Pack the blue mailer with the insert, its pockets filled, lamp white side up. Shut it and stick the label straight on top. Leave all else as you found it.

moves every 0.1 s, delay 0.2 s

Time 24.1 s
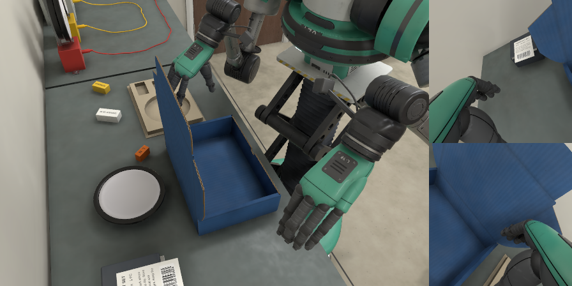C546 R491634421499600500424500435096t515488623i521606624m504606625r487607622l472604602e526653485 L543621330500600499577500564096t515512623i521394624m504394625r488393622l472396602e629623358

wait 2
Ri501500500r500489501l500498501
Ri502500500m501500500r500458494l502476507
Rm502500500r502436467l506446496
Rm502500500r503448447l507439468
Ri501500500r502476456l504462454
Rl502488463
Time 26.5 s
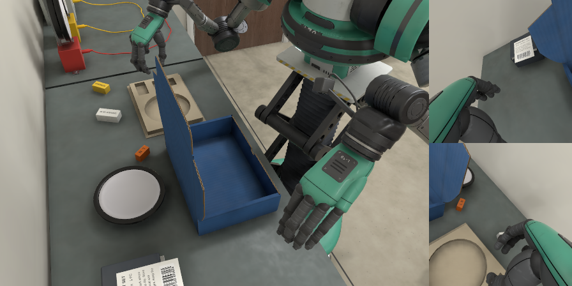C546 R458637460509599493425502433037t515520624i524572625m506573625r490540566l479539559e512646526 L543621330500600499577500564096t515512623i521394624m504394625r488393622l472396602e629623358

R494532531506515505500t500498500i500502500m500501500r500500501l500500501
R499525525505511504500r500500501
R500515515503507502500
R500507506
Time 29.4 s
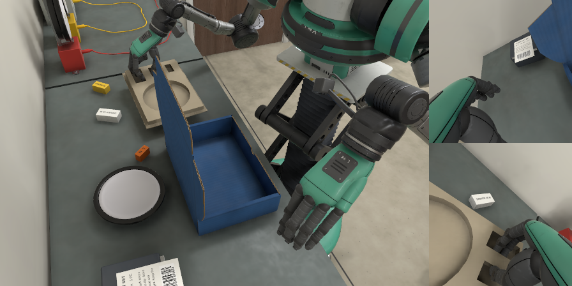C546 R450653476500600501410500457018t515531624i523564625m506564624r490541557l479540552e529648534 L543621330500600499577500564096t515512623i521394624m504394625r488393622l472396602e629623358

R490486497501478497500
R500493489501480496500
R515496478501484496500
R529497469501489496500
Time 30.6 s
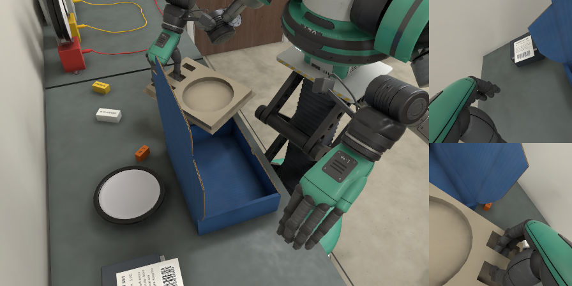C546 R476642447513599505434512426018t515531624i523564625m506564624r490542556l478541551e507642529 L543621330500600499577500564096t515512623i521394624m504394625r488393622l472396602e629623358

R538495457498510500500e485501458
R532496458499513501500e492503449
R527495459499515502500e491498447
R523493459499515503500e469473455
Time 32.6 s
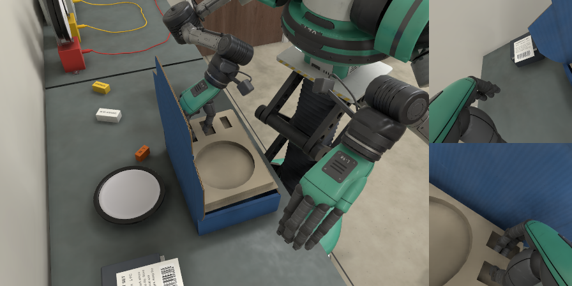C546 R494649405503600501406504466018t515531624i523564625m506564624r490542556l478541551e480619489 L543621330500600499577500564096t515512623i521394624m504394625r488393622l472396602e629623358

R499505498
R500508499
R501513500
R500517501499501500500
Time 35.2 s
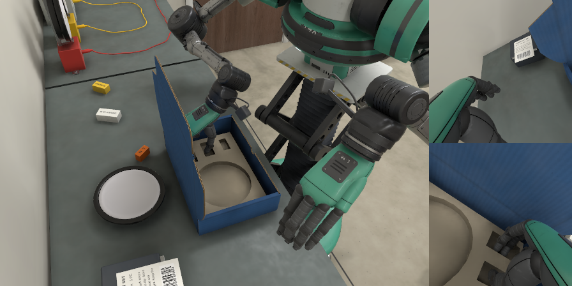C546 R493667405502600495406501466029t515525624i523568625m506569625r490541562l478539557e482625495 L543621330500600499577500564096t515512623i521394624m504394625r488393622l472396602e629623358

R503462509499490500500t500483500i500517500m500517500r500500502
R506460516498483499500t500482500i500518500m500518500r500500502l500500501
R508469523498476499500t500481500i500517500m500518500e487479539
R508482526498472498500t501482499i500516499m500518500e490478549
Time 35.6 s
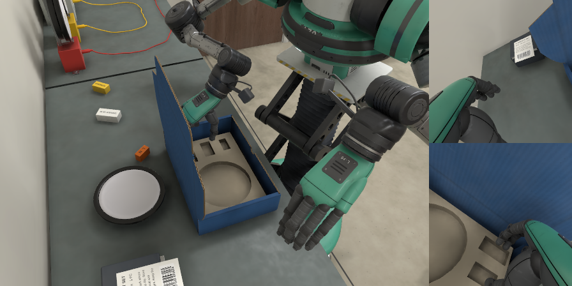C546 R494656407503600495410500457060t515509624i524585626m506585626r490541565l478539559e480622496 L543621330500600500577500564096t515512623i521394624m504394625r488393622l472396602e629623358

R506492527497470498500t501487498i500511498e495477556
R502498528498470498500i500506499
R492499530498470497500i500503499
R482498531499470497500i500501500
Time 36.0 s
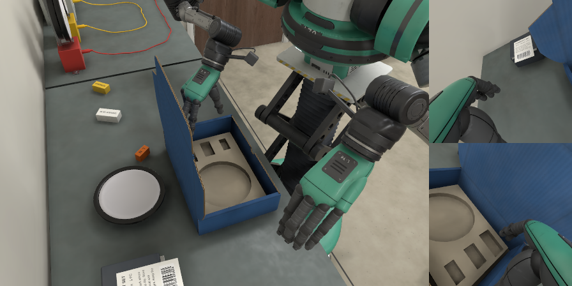C546 R498649418507600494433500426096t515489623i524604625m506605626r490541566l478539559e477613515 L543621330500600500577500564096t515512623i521394624m504394625r488393622l472396602e629623358

R470496532499471497500
R461494532499472498500
R453493531499474498500
R450492528499477498500
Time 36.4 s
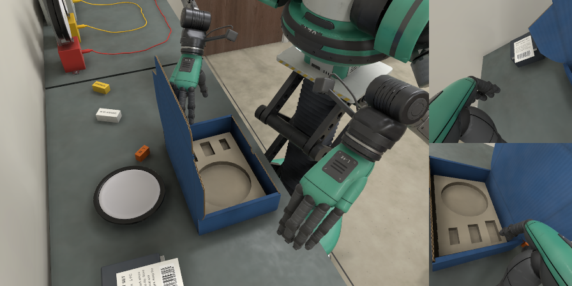C546 R490648431513599498469502405096t516487623i524605625m506606626r490541566l478539559e480600538 L543621330500600500577500564096t515512623i521394624m504394625r488393622l472396602e629623358

R449492525500478498500
R450493522500477499500
R453496512500475500500
R458498501500472501500
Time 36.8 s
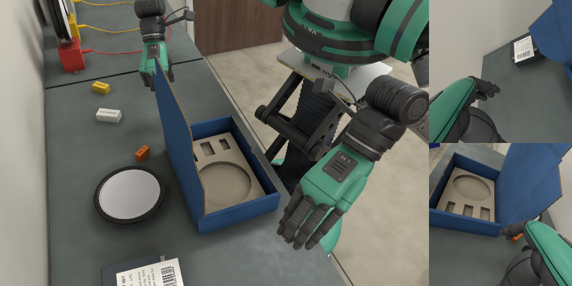C546 R470645442516599502502501400096t516487623i524606624m506606626r490541566l478539559e484593546 L543621330500600499577500564096t515512623i521394624m504394625r488393622l472396602e629623358

R468502486499470503500e479519452
R478506473498470504500e480517445
R489509460498471505500e484516439
R497511453497472505500e488513435
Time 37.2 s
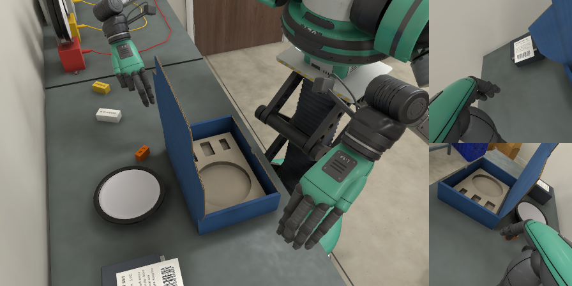C546 R454645441513599506541500409096t516487623i524606624m506606626r490541566l478539559e478599534 L543621330500600499577500564096t515512623i521394624m504394625r488393622l472396602e629623358

R503511448496473505500
R508513448496476505500
R510511453495480504500
R510510461496485503500
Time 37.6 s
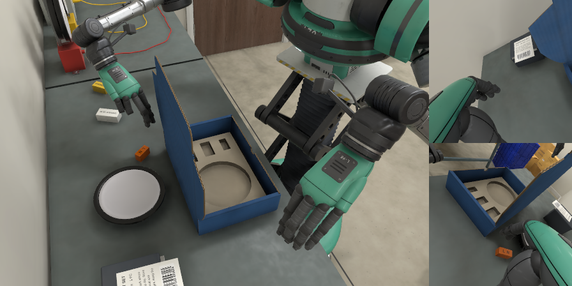C546 R452649422505600505573500431096t516487623i524606624m506606626r490541566l478539559e472604508 L543621330500600499577500564096t515512623i521394624m504394625r488393622l472396602e629623358

R507507472497489503500
R505504482498493502500
R502501491
hold
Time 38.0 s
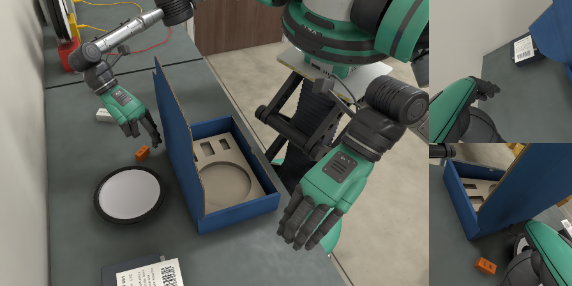C546 R455653407501600501585500448096t516487623i524606624m506606626r490541566l478539559e474605488 L543621330500600499577500564096t515512623i521394624m504394625r488393622l472396602e629623358

R500500500
hold
hold
Ri499500500m499494500
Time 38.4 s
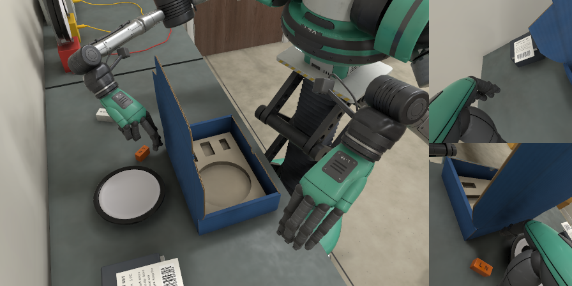C546 R456653405500600500586500449096t516487623i524606624m506606626r490541566l478539559e475605485 L543621330500600499577500564096t515512623i521394624m504394625r488393622l472396602e629623358

Ri496500500m498470495
Ri493500499m499446475
Ri493500499m500448458
Rm501469456
Rm500491475
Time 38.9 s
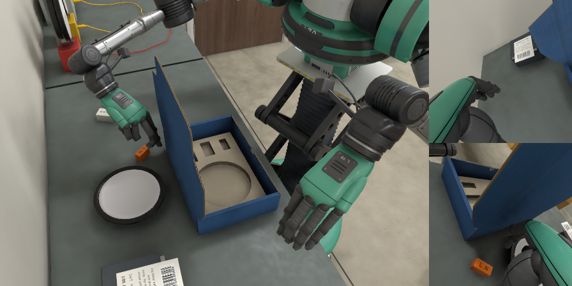C546 R456653405500600500586500449087t516487623i520605624m505574619r490541566l478539559e475605485 L543621330500600499577500564096t515512623i521394624m504394625r488393622l472396602e629623358

Rm501498493
Rm500499496
hold
hold
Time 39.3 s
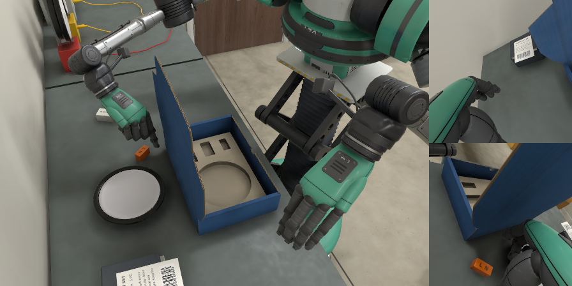C546 R456653405500600500586500449070t516487623i516601625m506544578r490541566l478539559e475605485 L543621330500600499577500564096t515512623i521394624m504394625r488393622l472396602e629623358

Rm500500499
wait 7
Rt499508501i499499500
Rt499513501i499493500
Rt500516501i500490500
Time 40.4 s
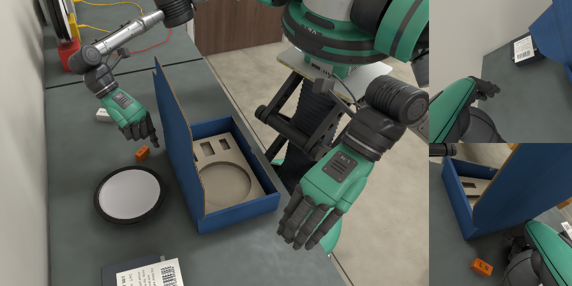C546 R456653405500600500586500449070t516487623i515601625m506543574r490541566l478539559e475605485 L543621330500600499577500564096t515512623i521394624m504394625r488393622l472396602e629623358

Rt500514500
Rt500513500i500491499
Rt500506500i500490500
Rt500505500i500495500
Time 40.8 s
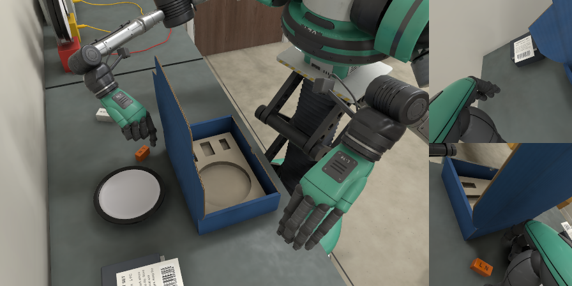C546 R456653405500600500586500449046t515506624i515590625m506543574r490541566l478539559e475605485 L543621330500600499577500564096t515512623i521394624m504394625r488393622l472396602e629623358

Rt500501500
Rt500507500i500495500m500500499
Rt500500501i500499500m500501500
Rt500505500i500493500m500500499
Rt500498500i500501500m500500501
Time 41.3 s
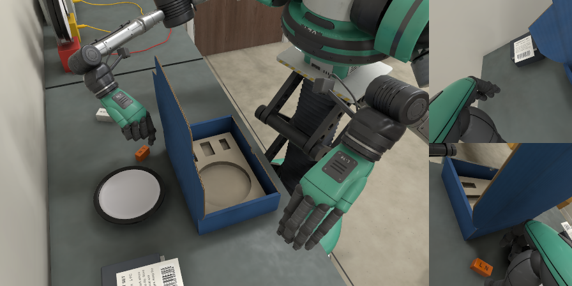C546 R456653405500600500586500449036t515512624i515583625m506543574r490541566l478539559e475605485 L543621330500600499577500564096t515512623i521394624m504394625r488393622l472396602e629623358

R500501500t500501500i500498500
R500507500t500504500i500495500
R500516501i500495500
R500522501i500495500
R500525500t500506500i500493500
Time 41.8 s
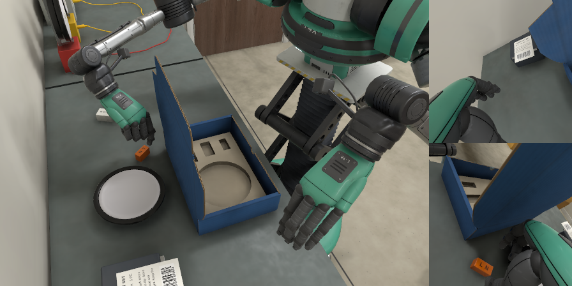C546 R455654405500600500586500449031t515515624i515578625m506543575r490541566l478539559e475606485 L543621330500600499577500564096t515512623i521394624m504394625r488393622l472396602e629623358

R501523500t500510500i500488500
R501519500t500511500i500488500
R500511500t500511500i501488500
R500505500t500510500i500494500
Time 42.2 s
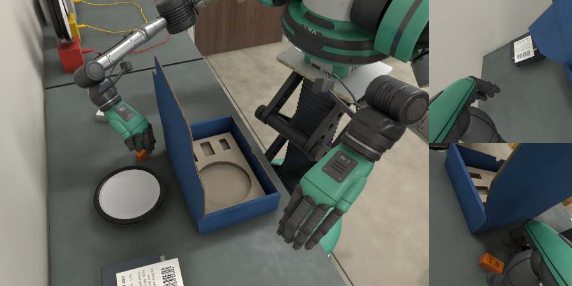C546 R456664406500600500586500449019t515522624i515570626m506543575r490541566l478539559e477609484 L543621330500600499577500564096t515512623i521394624m504394625r488393622l472396602e629623358

Rt500503500i500495500
R500500500500501500500t500502499i500494498m500500499
Rt501507497i502489496m500500497r500500498l501500498
Rt502513495i503485494r500500497
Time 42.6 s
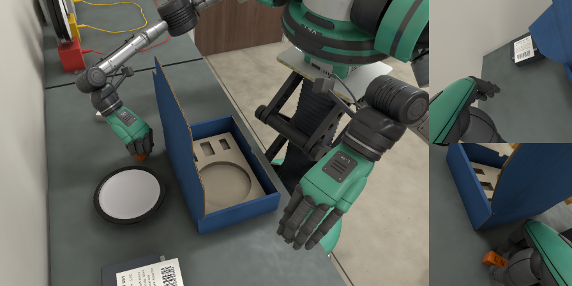C546 R455667406500600500586500449006t515531625i515561626m506543575r490541566l478539559e477610483 L543621330500600499577500564096t515512623i521394624m504394625r488393622l472396602e629623358

Rt501514495i502487495m500500497l501500497
Rt501516495m500500497r500500497
R500498501i502487496m500500497r500500497l500500498
R500487502500501500500t502515496m500500497l500500498e495493507
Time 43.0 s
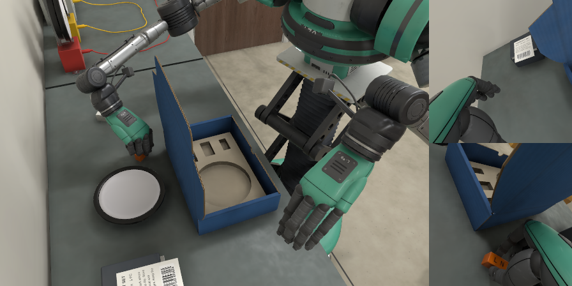C546 R455667405500600500586500448005t515530624i516558625m506544572r490541563l479539557e477610484 L543621330500600499577500564096t515512623i521394624m504394625r488393622l472396602e629623358

R498474505500503500500m500500497r500500497l500500498
R494464517500509501500
R490463531501516501500t502514496i502485495m500500497r500501497l500501498
R486472544502524500500
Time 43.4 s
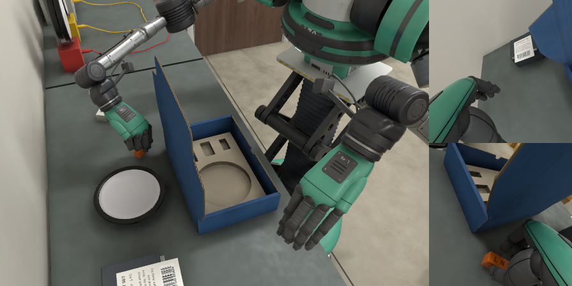C546 R455662406500600500585500447005t515531624i516559626m506544568r490540560l479539555e475608486 L543621330500600500577500564096t515512623i521394624m504394625r488393622l472396602e629623358

R484484551503528500500m500500497r500501498l500501498
R486494553503530500500e504490567
R490498549503530500500m500501498r500501499l500501499e509486564
R501499542503531500500
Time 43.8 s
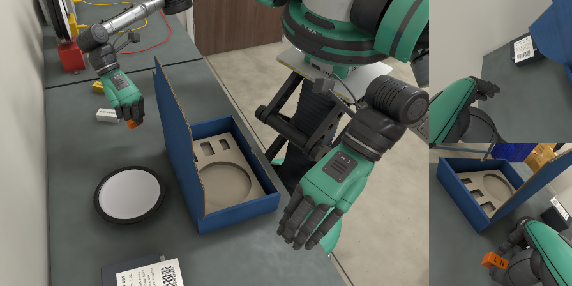C546 R450651422499600503565503424005t515531624i516559626m506544565r490541557l478541552e473605509 L543621330500600500577500564096t515512623i521394624m504394625r488393622l472396602e629623358

R512498534504530500500
R527495523504530500500
R539494513505530500500
R550492502505528501500
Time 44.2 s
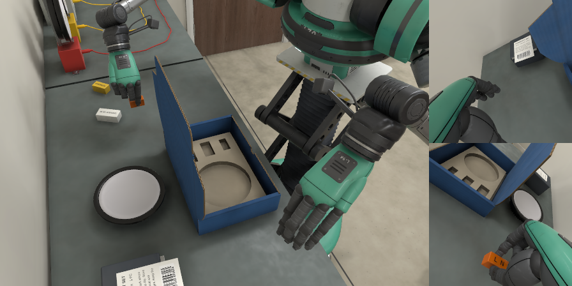C546 R450650440501600507526507404005t515531624i516559626m506545564r490542556l478541551e478599534 L543621330500600500577500564096t515512623i521394624m504394625r488393622l472396602e629623358

R555491494505525501500
R557490488505524500500
R557491485505524499500
R555492481504526500500
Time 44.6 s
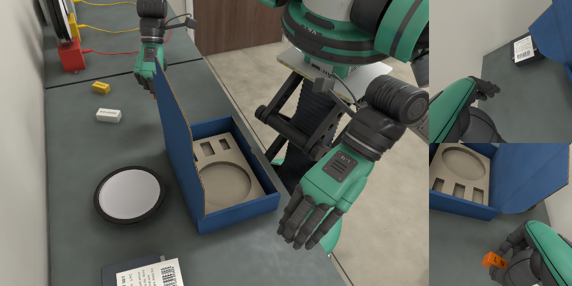C546 R469648443503599514487514402005t515531624i516559626m506545564r490542556l478541551e482593543 L543621330500600499577500564096t515512623i521394624m504394625r488393622l472396602e629623358

R553492477504527500500
R547491472503529501500e482524433
R541492469503531502500
R533494466503532502500
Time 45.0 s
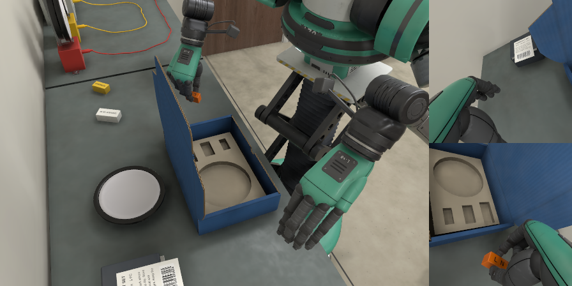C546 R492644436507598518453519414005t515531624i516559626m506545564r490542556l478541551e477600531 L543621330500600499577500564096t515512623i521394624m504394625r488393622l472396602e629623358

R526499464504531502500e501506417
R521509464504529503500e505493425
R518519467504526504500e509489437
R512526477502518502500e508493460
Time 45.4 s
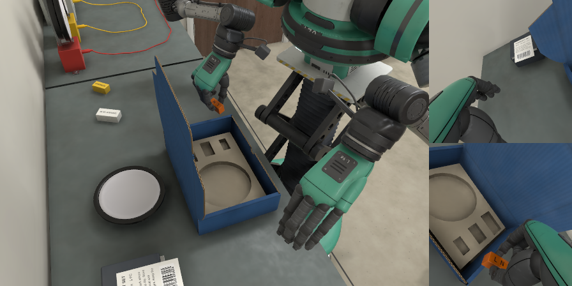C546 R505642422512598517420520443005t515531624i516559626m506545564r490542556l478541551e474608498 L543621330500600499577500564096t515512623i521394624m504394625r488393622l472396602e629623358

R506525489500510501500e504494482
R501517497e501497495
R500506500e500498499
hold
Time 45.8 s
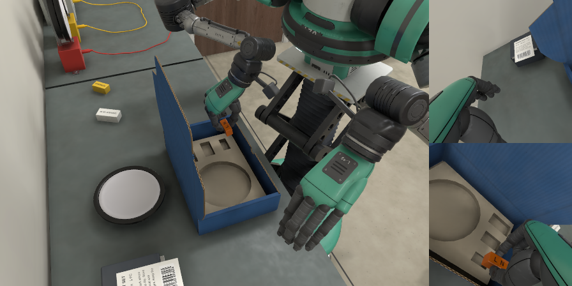C546 R510651412512598518407517467005t515531624i516559626m506545564r490542556l478541551e476604480 L543621330500600500577500564096t515512623i521394624m504394625r488393622l472396602e629623358

hold
hold
hold
R498506500500501500500e499496501
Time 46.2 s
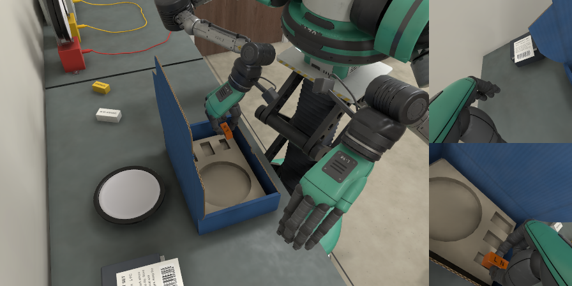C546 R510653412512598517407517467005t515531624i516559626m506545564r490542556l478541551e476604480 L543621330500600499577500564096t515512623i521394624m504394625r488393622l472396602e629623358

R496512500499503500500e498493501
R496517500e499496501
R499518500
R500514500t503514496m500500499r499501499
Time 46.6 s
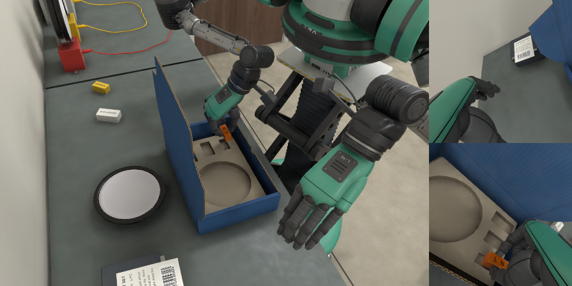C546 R509655412512598516406517469005t515531624i516559626m506545564r490542556l478541551e476602480 L543621330500600499577500564096t515512623i521394624m504394625r488393622l472396602e629623358

R501509500
R500505500
R500503500
R499502499
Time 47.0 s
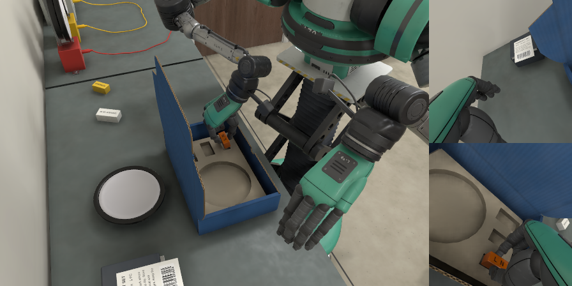C546 R509661412513598516406517470006t516531624i516559626m506545563r490543556l478542551e476604480 L543621330500600499577500564096t515512623i521394624m504394625r488393622l472396602e629623358

R499501498
R500501498499500501500
R501502500497500502500
R502504502494499504500
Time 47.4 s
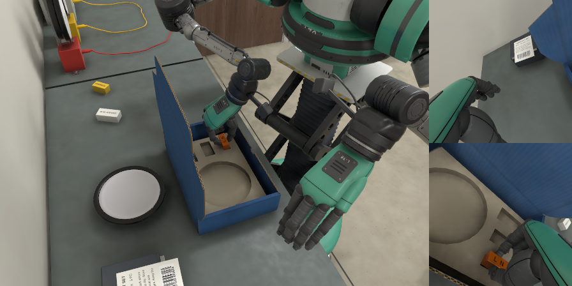C546 R509662411513598516406517470006t516531624i516559626m506545563r490543556l478542551e476604480 L543621330500600499577500564096t515512623i521394624m504394625r488393622l472396602e629623358

R502504503492499505500t501511497i502489496
R502503503494500504500t500504499i500496499
Rt500499500i500501500
R500500501t500499500i500501500
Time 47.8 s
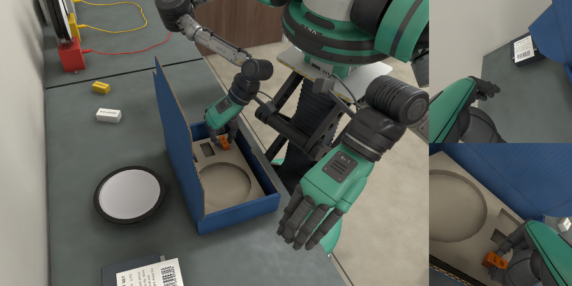C546 R509664411508599509406510468006t516531624i516559626m506545563r490543556l478542551e476605482 L543621330500600499577500564096t515512623i521394624m504394625r488393622l472396602e629623358

Rt500498500i500502500
Rt500498500i499503500
Rt500495500i499507500m500500502r500499501l500499501
Ri499509499r500499502l500499504
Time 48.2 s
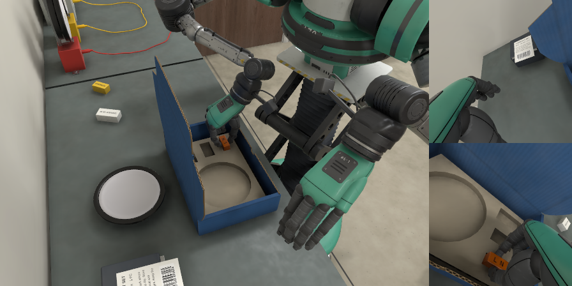C546 R509664412506600507406508468009t516529624i516560626m506545563r490543556l478542551e476605482 L543621330500600499577500564096t515512623i521394624m504394625r488393622l472396602e629623358

Rt500498500i499508499m500499507r500498506l500499503
Rt499502500m500497506r500499504l501498504
Ri499500500m500499507r501498504l501498503
Ri500498501m500500505r501498503l501499503
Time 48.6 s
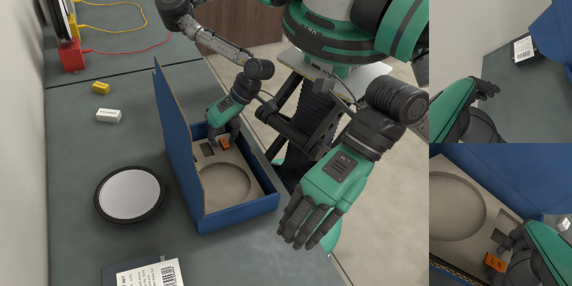C546 R509664412506600507406508468017t516524624i515568625m506545566r490541559l478540554e476605482 L543621330500600499577500564096t515512623i521394624m504394625r488393622l472396602e629623358

Ri500497501r500499503
Ri500497500l501500502
Ri500497500m500500501r500500502
R500498500t500497500i501500500r500501502l500500502
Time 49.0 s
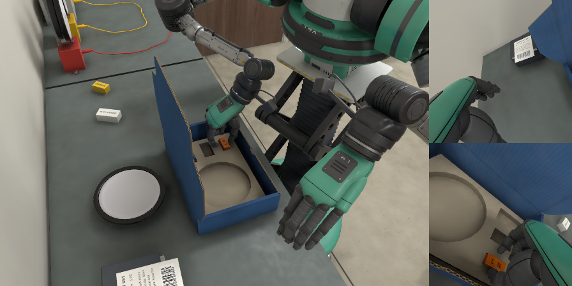C546 R509664412506600507406508468014t515527624i515568626m506543573r490539564l479539558e476605482 L543621330500600499577500564096t515512623i521394624m504394625r488393622l472396602e629623358

R499487501t500492500i500507500
R495474504t500487500i500514500
R486465511499502499500t500483500i499517500e490482518
R476464520498503498500t500486500i500514500e487479533
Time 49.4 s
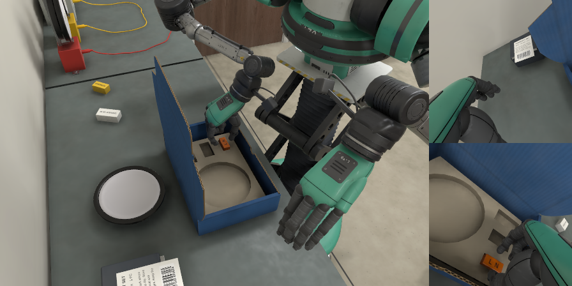C546 R509661412506600507406508468020t515522624i515571626m506543574r490540566l479539560e476605482 L543621330500600500577500564096t515512623i521394624m504394625r488393622l472396602e629623358

R467475529496504496500e487483552
R460488535496505496500e492489563
R456498537496507496500e498492567
R456502536496508497500e504492565
